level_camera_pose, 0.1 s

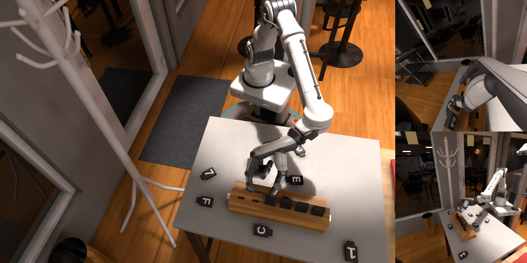R 97 898 423, -22 63 -74, -96 1 29, 25, tips 24 34 176, 21 100 178, 9 61 105, -14 58 93, -31 55 84. Base. Camera 1900, -11 79 60, 99 13 0
R524725356478563426404501529025t500500500i500500500m500500500r500500500l500500500 B500500500

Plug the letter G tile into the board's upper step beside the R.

R525724356478563426404500529030t489495500i500501500m500500501r500501499l501501500
